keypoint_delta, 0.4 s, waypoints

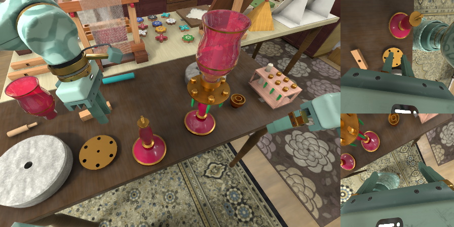R 272 291 187, -5 94 33, 99 0 14, 110. L -166 330 243, 16 98 -12, 8 -13 -99, 22. Base. Camera 507, 0 80 60, 100 0 0

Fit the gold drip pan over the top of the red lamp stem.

R500500500500501500500501500 L404573520556478487516497467
